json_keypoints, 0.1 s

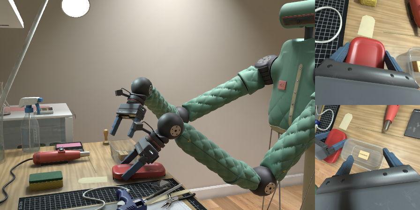R 947 15 97, 50 37 -78, 50 -86 -8, 87. L 987 216 21, 73 -10 -68, -14 -99 0, 97. Camera 1236 1237 395, -33 -93 -15, -94 33 0
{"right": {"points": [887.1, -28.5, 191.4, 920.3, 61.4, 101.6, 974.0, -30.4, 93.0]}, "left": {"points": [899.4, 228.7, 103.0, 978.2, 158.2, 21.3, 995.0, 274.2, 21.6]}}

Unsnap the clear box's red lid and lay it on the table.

{"right": {"points": [881.0, -4.9, 194.4, 925.3, 73.9, 100.2, 962.4, -21.8, 93.8]}, "left": {"points": [900.3, 228.1, 102.5, 978.1, 151.3, 20.8, 996.8, 279.9, 21.1]}}
